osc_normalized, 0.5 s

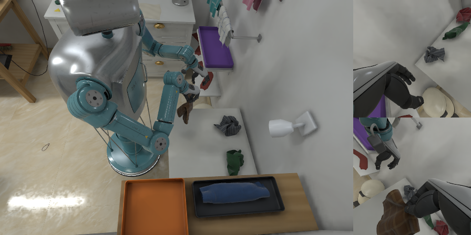R 386 62 286, 1 0 -100, 92 40 1, 0, tips 16 38 125, 18 51 126, 4 48 125. L 427 256 216, 0 0 -100, -100 -6 0, 45, tips 15 -17 124, 21 -77 126, 4 -77 125. Base. Camera 357 -536 1079, -2 51 -86, 98 17 8

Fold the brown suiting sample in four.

[-0.001, -0.001, 0.288, 0.000, 0.000, 0.000, 1.00, 0.000, 0.000, 0.000, 0.000, 0.000, 0.000, 0.000, 0.000, 0.000, -0.001, -0.001, 0.291, 0.000, 0.000, 0.000, 0.06, 0.000, 0.000, 0.000, 0.000, 0.000, 0.000, 0.000, 0.000, 0.000, 0.000, 0.000, 0.000]
